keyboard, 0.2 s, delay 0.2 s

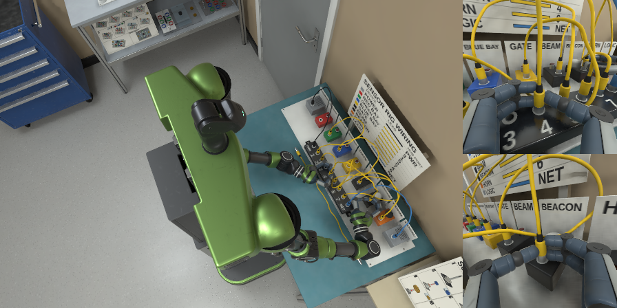R 450 1523 409, 50 8 86, 86 1 -51, 7, tips 0 -9 125, 12 14 131, -12 14 130. L 305 1528 530, 99 8 6, 5 8 -100, 6, tips 0 12 126, 12 -12 130, -12 -12 130. Base. Camera 2434, -10 92 39, 99 11 0

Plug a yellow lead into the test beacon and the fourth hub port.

R> a3 r8 s5 z9 thumb 0 -16 7 index 0 15 5 middle 0 13 5 L> a10 r3 z9 thumb 0 16 8 index 0 -15 5 middle 0 -16 5
